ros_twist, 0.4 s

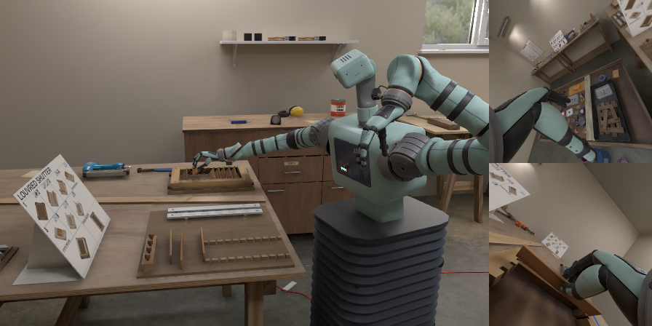R 442 -728 883, 64 -15 -75, 69 -32 65, 1, tips 12 32 104, 21 45 106, 5 47 106. L 342 373 1200, 0 0 -100, -94 -34 1, 81, tips 13 10 103, 18 -89 104, 3 -90 105. Base. Camera 939 1082 1441, -36 -89 -28, -93 38 0

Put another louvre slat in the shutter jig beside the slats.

right_twist: {linear: {x: 0.000, y: -0.009, z: -0.018}, angular: {x: 0.00, y: 0.00, z: -0.01}}
right_gripper: {position: 0.000}
right_thumb: {thumb_x: 0.000, thumb_y: 0.000, thumb_z: 0.000}
right_index: {index_x: 0.000, index_y: 0.000, index_z: 0.000}
right_middle: {middle_x: 0.000, middle_y: 0.000, middle_z: 0.000}
left_twist: {linear: {x: 0.000, y: 0.000, z: 0.000}, angular: {x: 0.00, y: 0.00, z: 0.00}}
left_gripper: {position: 0.081}
left_thumb: {thumb_x: 0.000, thumb_y: 0.000, thumb_z: 0.000}
left_index: {index_x: 0.000, index_y: 0.000, index_z: 0.000}
left_middle: {middle_x: 0.000, middle_y: 0.000, middle_z: 0.000}
cmd_vel: {linear: {x: 0.000, y: 0.000}, angular: {z: 0.000}}
